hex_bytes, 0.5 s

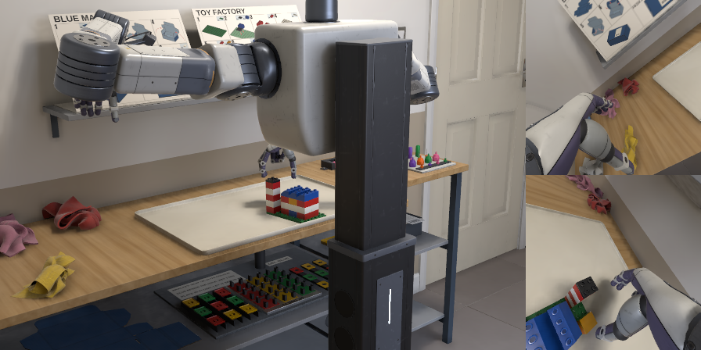R 36 542 1950, 0 100 0, -96 0 28, 79, tips 15 0 125, 24 94 125, 7 94 125, -10 40 66, -21 39 60. L -375 261 1497, 0 100 0, 59 0 -81, 96, tips 15 12 123, 21 -106 124, 4 -106 125, -13 -107 122, -28 -104 102. Base. Camera 658, -1 27 96, 100 3 0

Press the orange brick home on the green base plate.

79A63644A7FD80DC352A2800800800800800800800800800800800800800800800800800800800800800000800800800800800800800800800800800800800800800800800800
